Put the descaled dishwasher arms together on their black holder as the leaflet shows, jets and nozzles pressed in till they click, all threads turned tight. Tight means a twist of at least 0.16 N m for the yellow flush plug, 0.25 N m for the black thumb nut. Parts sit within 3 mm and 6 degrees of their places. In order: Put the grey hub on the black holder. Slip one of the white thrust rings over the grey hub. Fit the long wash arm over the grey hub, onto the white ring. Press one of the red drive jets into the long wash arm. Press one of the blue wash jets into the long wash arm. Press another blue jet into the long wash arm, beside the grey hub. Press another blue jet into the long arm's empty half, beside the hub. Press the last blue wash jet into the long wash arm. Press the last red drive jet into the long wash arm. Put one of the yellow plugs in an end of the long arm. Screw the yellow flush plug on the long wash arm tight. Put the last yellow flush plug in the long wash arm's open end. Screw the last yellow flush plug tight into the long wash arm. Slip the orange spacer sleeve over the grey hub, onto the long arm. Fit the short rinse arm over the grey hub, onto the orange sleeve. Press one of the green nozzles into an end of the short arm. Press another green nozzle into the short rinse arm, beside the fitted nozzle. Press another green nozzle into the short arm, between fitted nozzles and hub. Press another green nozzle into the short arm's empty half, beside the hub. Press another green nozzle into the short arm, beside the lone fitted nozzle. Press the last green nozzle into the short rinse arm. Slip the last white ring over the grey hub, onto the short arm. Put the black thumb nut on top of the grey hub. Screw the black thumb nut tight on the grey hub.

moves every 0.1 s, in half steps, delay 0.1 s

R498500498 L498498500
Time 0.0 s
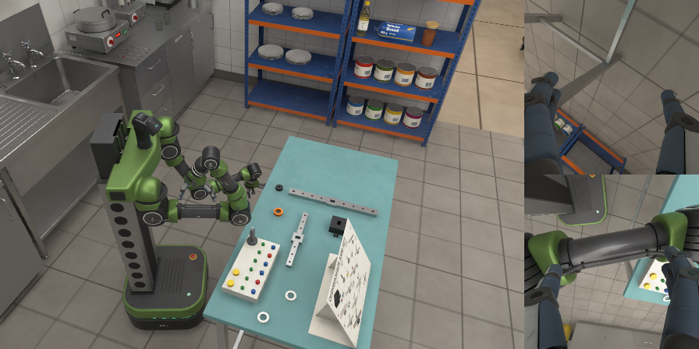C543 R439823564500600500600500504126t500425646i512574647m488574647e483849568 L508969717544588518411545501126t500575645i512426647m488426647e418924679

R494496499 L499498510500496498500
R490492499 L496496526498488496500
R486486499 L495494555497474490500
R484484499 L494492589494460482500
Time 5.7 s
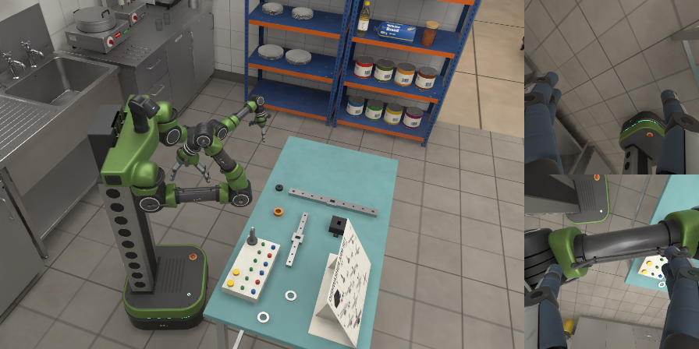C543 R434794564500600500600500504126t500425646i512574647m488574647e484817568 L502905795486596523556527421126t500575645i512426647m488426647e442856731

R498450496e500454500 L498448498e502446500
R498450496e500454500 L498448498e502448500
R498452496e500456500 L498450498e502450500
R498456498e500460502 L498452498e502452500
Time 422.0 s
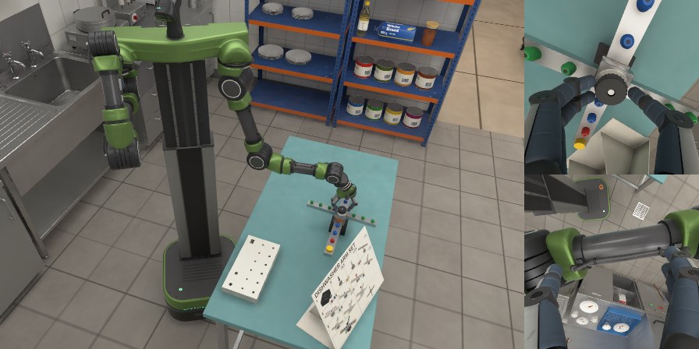C543 R382695560500600500517501402126t500425646i512574647m488574647e393718510 L606861588500600500600500495042t500530645i512471647m488471647e505803613

L496498502500416500500
L496498502500382500500
L500496502502368498500
L500496502502362498500
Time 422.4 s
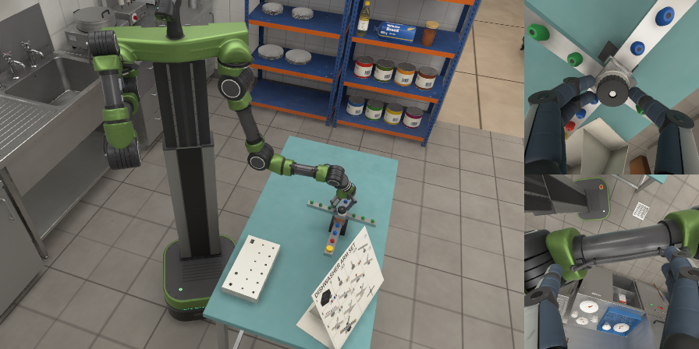C543 R382695560500600500517500402126t500425646i512574647m488574647e393718510 L605861588499600499595501530042t500531645i512471647m488471647e507802611

L500496502502360498500
L498496504502358500500
L498496504502358500500
L496494502502360502500
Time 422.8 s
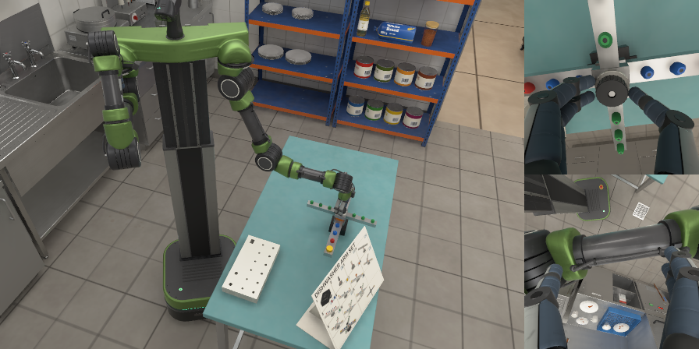C543 R382695560500600500517501402126t500425646i512574647m488574647e393718510 L605861588500600499548501588043t500531645i512471647m488471647e516798606

L496494502502368502500t500496500i500505500m500505500
L496494502502402502500t500495500m500506500
L496496504502442502500t500495500i500505500
L496496504500476502500i500502499m500503499
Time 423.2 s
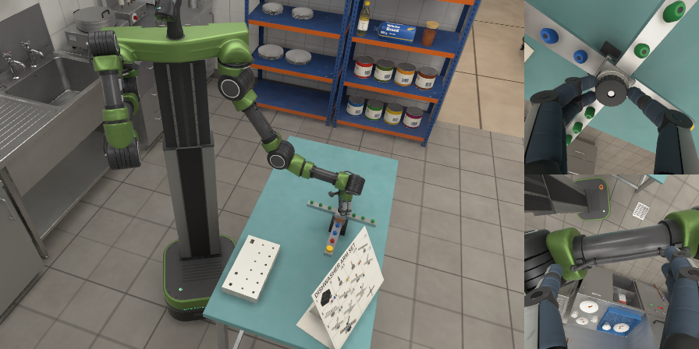C543 R382695560500600500517500402126t500425646i512574647m488574647e393718510 L605861588501600500478500598036t500528645i512474647m488474647e529790602

L496496502500500502500t500489497i500508498m500509497
L498498502498542500500t500482493i500515495m500516494
L498498502498586500500m500516495
L498496502500620500500i500514496
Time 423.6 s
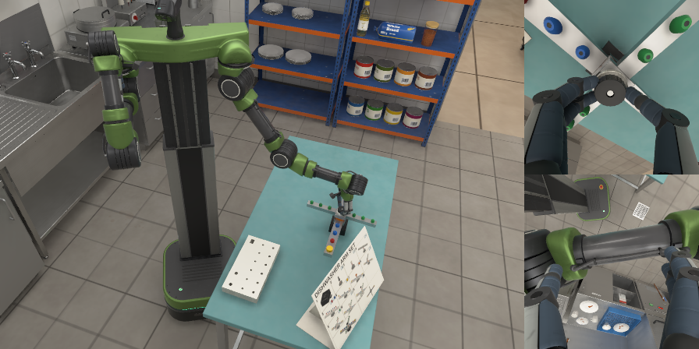C543 R382695560500600500517501402126t500425646i512574647m488574647e393718510 L605861588500600501473499596031t500524645i512476646m488476646e530789601

L498496502500634500500t500485495
L498496500502640498500t500484495
L498496500502642498500i500514496m500515496
L498496500500642498500
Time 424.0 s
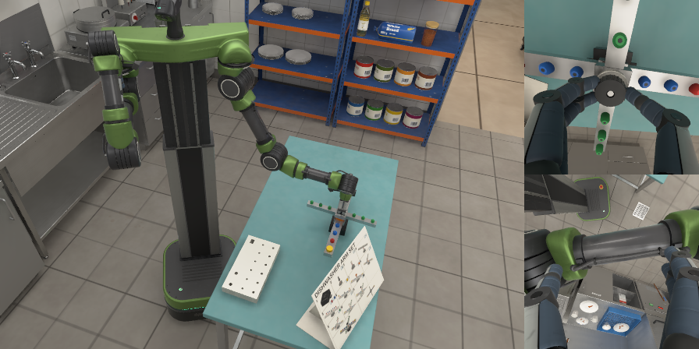C543 R382695560500600500517500402126t500425646i512574647m488574647e393718510 L606861589499600500540501592030t500524644i512477646m488476646e519797605

L498496500500642498500
L498496500498642498500i500512496m500514496
L498496500498634496500t500488496i500509497m500510497
L498496500498596496500t500496499i500503499m500503499
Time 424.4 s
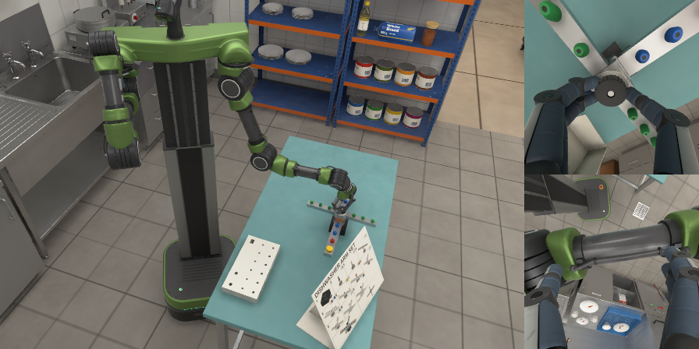C543 R382695560500600500517501402126t500425646i512574647m488574647e393718510 L606861588498600500593501537030t500525645i512477646m488477646e508802610

Lt500501500i500499500m500499500
Lt500502500i500498500m500498500
L498496500498500498500t500503500i500497500m500497500
L498498502500460500500i500497500m500497500
